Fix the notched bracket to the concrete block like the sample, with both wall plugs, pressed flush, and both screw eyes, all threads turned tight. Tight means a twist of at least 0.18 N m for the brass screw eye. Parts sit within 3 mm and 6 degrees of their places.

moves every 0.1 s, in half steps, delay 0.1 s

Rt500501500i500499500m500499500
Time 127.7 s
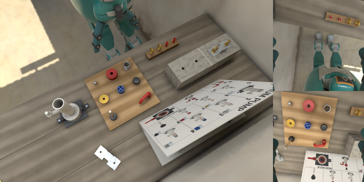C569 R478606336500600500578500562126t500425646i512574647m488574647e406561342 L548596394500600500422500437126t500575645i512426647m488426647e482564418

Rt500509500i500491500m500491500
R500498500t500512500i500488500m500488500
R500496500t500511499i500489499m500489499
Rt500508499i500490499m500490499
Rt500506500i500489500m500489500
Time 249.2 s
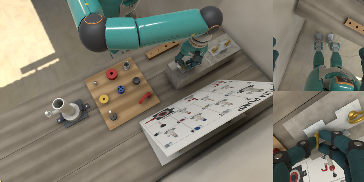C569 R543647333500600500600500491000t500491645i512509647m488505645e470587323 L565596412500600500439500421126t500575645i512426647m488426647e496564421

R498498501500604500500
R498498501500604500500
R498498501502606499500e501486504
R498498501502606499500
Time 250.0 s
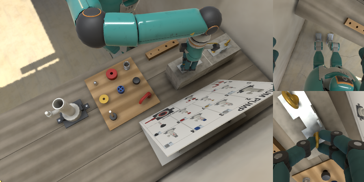C569 R542647333500600500493500400000t500490645i512509647m488505645e469583324 L565596412500600500439500421126t500575645i512426647m488426647e496564421

R501496502500606500500
R501496502500606500500t500501500m500499499e497484505
R501498502500598500500t500502500
R502498499500562500500i500498499
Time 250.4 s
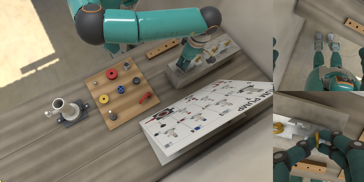C569 R542647333500600499419499441001t500489646i512508647m488506645e470580325 L565596412500600500439500421126t500575645i512426647m488426647e496564421

Rt500505499i500499500m500494497
Rt500506498m500491495
Rt500506497m500488494
R500498500t500500499i500500499m500497499
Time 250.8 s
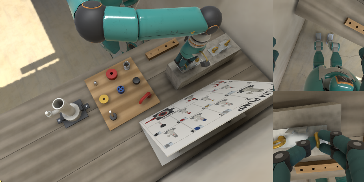C569 R542647333499600500410499457000t500490646i512508647m488507645e470580325 L565596412500600500439500421126t500575645i512426647m488426647e496564421

R500496500t500499500i500500499m500500501
R502494499m500502501
R502490499500488500500t500499500i500502500m500503500
R500490500500478500500t500497500i500503501m500503500
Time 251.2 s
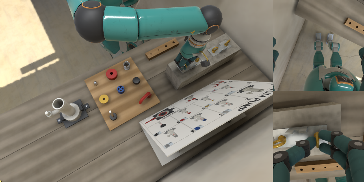C569 R542646333500600500410500456003t500489646i512509646m488509646e470580325 L565596412500600500439500421126t500575645i512426647m488426647e496564421

R498490501500470500500t500496500i500505501m500504500
R498492501500458500500t500493499i500507500m500507500
R500496500500434500500m500505501e498502499
R500500500500410500500
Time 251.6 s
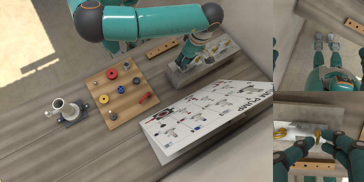C569 R542644333500600499422500438012t500485646i512513647m488513646e469580325 L565596412500600500439500421126t500575645i512426647m488426647e496564421

R500500500500398500500t500499500m500502501
R500500500500396500500e497508497
R500500500500394500500t500501500
R500500500500394500500
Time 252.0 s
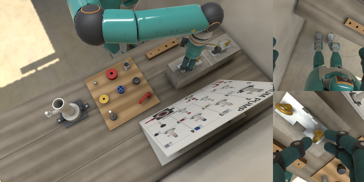C569 R542644333500600500482500402018t500481646i512517647m488516647e469582324 L565596412500600500439500421126t500575645i512426647m488426647e496564421

R500502500500396500500
R500500500500396500500e499506498
R500500500500394500500
R500498500500394500500
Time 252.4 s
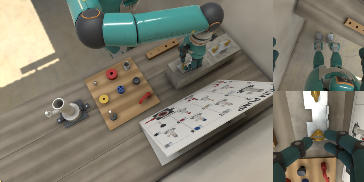C569 R542644333500600500556500417018t500482645i512517647m488517647e469584324 L565596412500600500439500421126t500575645i512426647m488426647e496564421

R500500500500396500500
R500502500500396500500e498504499
R500500500500394500500
R500498500498394501500
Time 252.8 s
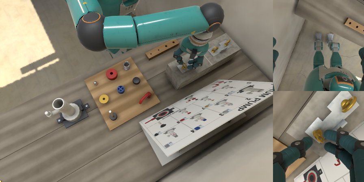C569 R542644333500600500598500481018t500482645i512517647m488517647e469586323 L565596412500600500439500421126t500575645i512426647m488426647e496564421

R500500500500396500500
R500502500500396500500e499508498
R500500500500396500500
R500500500500394500500
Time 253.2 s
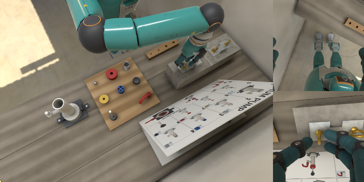C569 R542644333500600500583500555018t500482645i512517647m488517647e469588323 L565596412500600500439500421126t500575645i512426647m488426647e496564421

R500502500500394500500e499506498
R500500500500394500500
R500498500500396500500
R500498500499396498500
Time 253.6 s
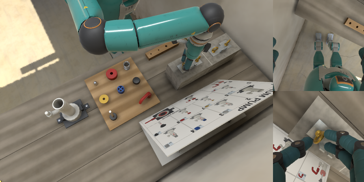C569 R542645333500600500520500598018t500482645i512517647m488517647e470590322 L565596412500600500439500421126t500575645i512426647m488426647e496564420

R500500500499394498500e498504499
R498502501500394500500
R500500500500396500500
R500502500500396500500e502506499
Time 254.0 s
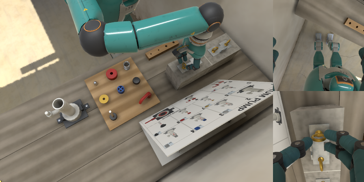C569 R542644333500600500445500584018t500482645i512517647m488517647e469591322 L565596412500600500439500421126t500575645i512426647m488426647e496564421

R500500500500394500500
R501502502500400500500
R500512500500422500500
R500518500499448498500
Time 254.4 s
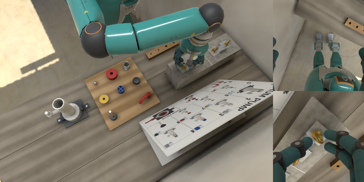C569 R542645333500600500403500523018t500482645i512517647m488517647e470593322 L565596412500600500439500421126t500575645i512426647m488426647e496564421

R500514500499474498500
hold
hold
hold
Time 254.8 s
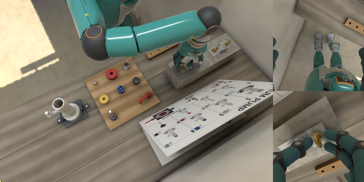C569 R542647333500600500400500498017t500482645i512517647m488517647e469595321 L565596412500600500439500421126t500575645i512426647m488426647e496564421

Rt500510500i500493500m500490498
Rt500507502
Ri500492500m500490498
Rm500489497
Rm500489497
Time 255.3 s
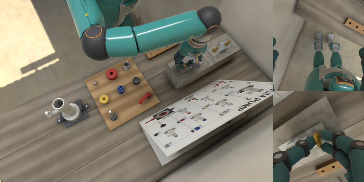C569 R542647333500600500400500499005t500488648i512510647m488511646e469595321 L565596412500600500439500421126t500575645i512426647m488426647e496564421

Ri500499500m500488496
Rm500487494
Rt500502500m500486493
Rt500504500m500487493
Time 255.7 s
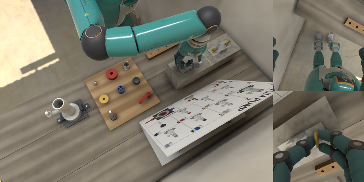C569 R542647333500600500400500498002t500488648i512508647m488506646e469595321 L565596412500600500439500421126t500575645i512426647m488426647e496564421

hold
hold
Rm500501500
R504500499500508500500e501490502
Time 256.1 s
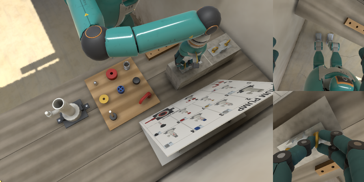C569 R542647333500600500400500498000t500490648i512508647m488504644e469595321 L565596412500600500439500421126t500575645i512426647m488426647e496564421

R504500499500546500500i500499499
R502500499501586502500i500497498m500498498
R500502500501606502500m500494497
R500502500500610500500i500499500m500490496e502492501
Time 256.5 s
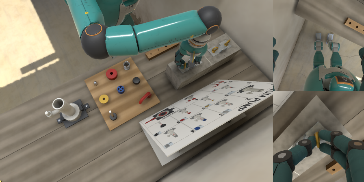C569 R542647333500600500405500530000t500491648i512508646m488509646e470594322 L565596412500600500439500421126t500575645i512426647m488426647e496564421

R501500498500610500500
R501500498500610500500
R501502498500612500500e501492502
R501502498501612502500
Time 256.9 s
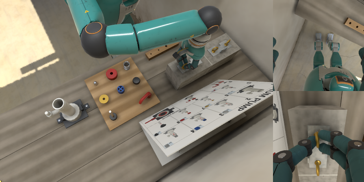C569 R542647334500600500456500590000t500491648i512508646m488507645e470593322 L565596413500600500439500421126t500575645i512426647m488426647e496564421

R499500496501610502500
R499502496500610500500e502492501
R499500496498610501500
R499500496501610502500
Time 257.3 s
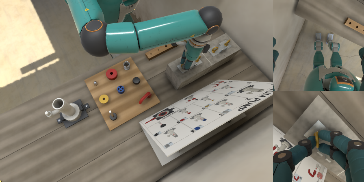C569 R543647334500600500535500594000t500491648i512508647m488506645e470591322 L565596412500600500439500421126t500575645i512426647m488426647e496564421

R499502496501612502500e501492502
R499502498500612500500
R498500499500610500500
R498500499501610502500e499488502
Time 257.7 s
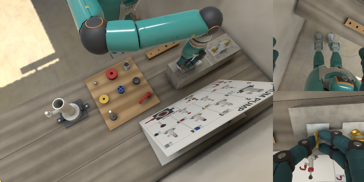C569 R543647333500600500592500539000t500490648i512508646m488506645e470589323 L565596412500600500439500421126t500575645i512426647m488426647e496564421

R498500499501610502500
R498500499500610500500
R498500499500608500500
R498500501501610502500e501488504
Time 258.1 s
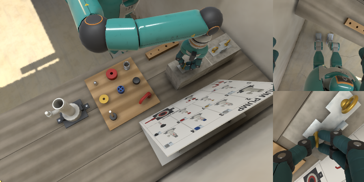C569 R543648333500600500592500460000t500490648i512508646m488506645e470588323 L565596412500600500439500421126t500575645i512426647m488426647e496564421

R498500501501610502500
R498500501500610500500
R499500502500608500500e497486503
R499500502500610500500
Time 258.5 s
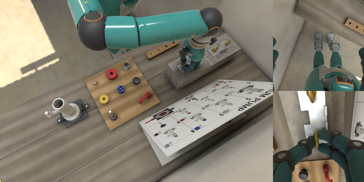C569 R543648333500600500534500406000t500490648i512507646m488506645e470586323 L565596412500600500439500421126t500575645i512426647m488426647e496564421

R501500502500610500500
R501500502500608500500
R501500502500608500500e503486505
R502500501500602500500
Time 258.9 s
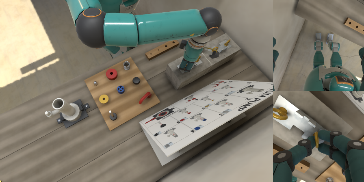C569 R542648333500600500455500411000t500490648i512507646m488506645e469584324 L565596412500600500439500421126t500575645i512426647m488426647e496564421

R502500501500566500500
R502500499
hold
hold
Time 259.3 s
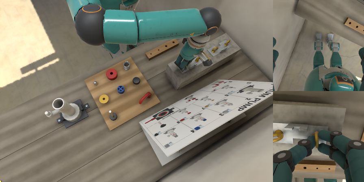C569 R542648333499600500418500442000t500490648i512508646m488506645e470582325 L565596412500600500439500421126t500575645i512426647m488426647e496564421

R502496499t500501500i500501500m500499500
R504494499t500499500i500499500m500499500
R504492499500488500500t500499500i500501500m500501500
R502490499500478500500t500497499i500503500m500502499
R500490500499468498500t500496499i500504500m500503499
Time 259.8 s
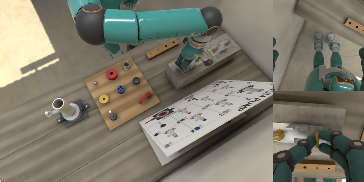C569 R542647333499600500420500440002t500489649i512508647m488507646e470582325 L565596412500600500439500421126t500575645i512426647m488426647e496564421

R500490500500460500500t500491498i500508500m500508500
R498494499500438500500t500495498i500505500m500507501
R499500498500418500500t500498498i500502500m500504501e499504498
R499502498500408500500t500502499m500501501
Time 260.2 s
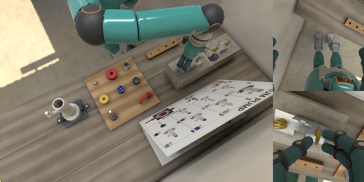C569 R542645333500600500444500417015t500482647i512515647m488513645e469582324 L565596412500600500439500421126t500575645i512426647m488426647e496564421

R499500498500404500500m500500501
R499498498500406500500
R499500496500406500500t500501500e499506498
R499502498500406500500
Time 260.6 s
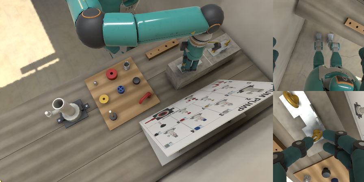C569 R542645332500600500518500402014t500483646i512514647m488514646e469584324 L565596412500600500439500421126t500575645i512426647m488426647e496564421

R497500497500406500500
R497502497500406500500t500501499
R499504496500408500500e499506498
R502516499500426500500
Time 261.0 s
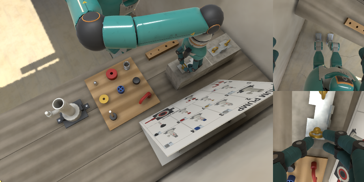C569 R542645332499600500571500430013t500484646i512514647m488514646e469586323 L565596412500600500439500421126t500575645i512426647m488426647e496564421

R502526501500452500500
R501522502500476500500
R499510498
Ri500504501
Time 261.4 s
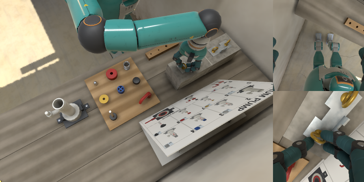C569 R542649332500600500593500463011t500485645i512511645m488514646e469588323 L565596412500600500439500421126t500575645i512426647m488426647e496564421

Ri500505502
Rt500503501i500500502m500496501
Rt500504500i500499501m500496500
Rt500504500i500498501m500495500
Rt500505500i500497501m500494500
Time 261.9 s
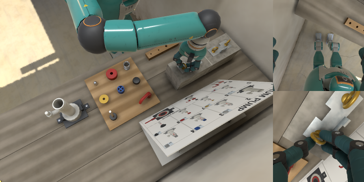C569 R542649332500600500593500464006t500487645i512509646m488511647e469588322 L565596412500600500439500421126t500575645i512426647m488426647e496564421

R499502498t500504500i500497501m500495500
R500502500500500500500t500505500i500497501m500495500
R500500500500506500500t500501500i500499500m500498499
R498502499500540500500t500506498i500495498m500495498
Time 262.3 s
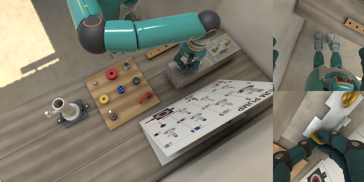C569 R542649332500600500593500462000t500493645i512505647m488505647e469589322 L565596412500600500439500421126t500575645i512426647m488426647e496564421

R496502499502578499500t500510495i500492496m500491496e494492500
R494502500500596500500t500512494i500491496m500491496
R496502501501598502500t500512494i500490495m500491496
R497502503501598502500t500513494i500489495m500491496
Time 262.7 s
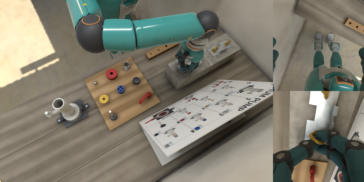C569 R541649332500600500560500420000t500495644i512504646m488502645e468587322 L565596412500600500439500421126t500575645i512426647m488426647e496564421

R497502503500600500500t500513493i500489495e499488502
R497502505500600500500t500509496i500493497m500495498
R499500504501596502500t500505498i500496499m500498499
R501500504501578502500
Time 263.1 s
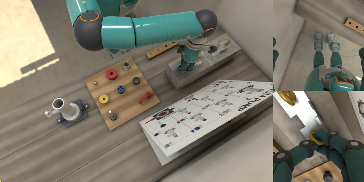C569 R541650333501600500491500400000t500495644i512503646m488502645e468585323 L565596412500600500439500421126t500575645i512426647m488426647e496564421

R501502502501560502500e501490504
R502502501502552499500t500507497i500495498m500496498
R502502501502552499500t500508496i500493497m500494498
R502502501501552502500t500510495i500492496m500493497
